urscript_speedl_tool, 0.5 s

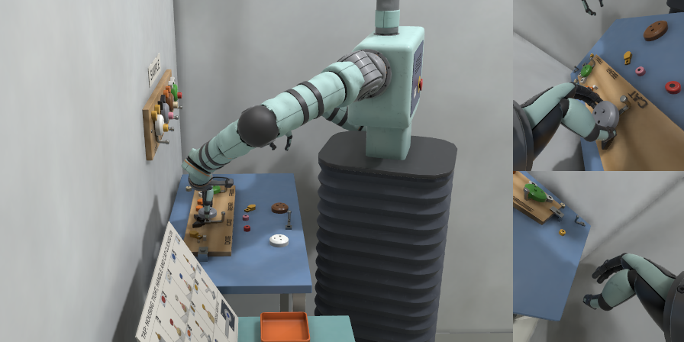R 75 704 1998, 0 100 0, -94 0 33, 31, tips 12 17 104, 20 61 105, 5 61 105. L -145 746 1580, -1 100 0, 5 0 -100, 45, tips 13 -11 104, 20 -69 105, 5 -68 105. Base. Camera 1639, 0 37 93, 100 1 0

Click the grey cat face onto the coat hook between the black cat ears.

speedl(in_tool([0.000, 0.000, 0.000, 0.00, 0.00, 0.00]), a=5) # right
rq_move(157) # right
set_thumb([0.000, 0.000, 0.000]) # right
set_index([0.000, 0.000, 0.000]) # right
set_middle([0.000, 0.000, 0.000]) # right
speedl(in_tool([-0.001, -0.001, 0.029, 0.00, 0.00, 0.00]), a=5) # left
rq_move(159) # left
set_thumb([0.000, 0.000, 0.000]) # left
set_index([0.000, 0.000, 0.000]) # left
set_middle([0.000, 0.000, 0.000]) # left
set_base([0.000, 0.000, 0.000])
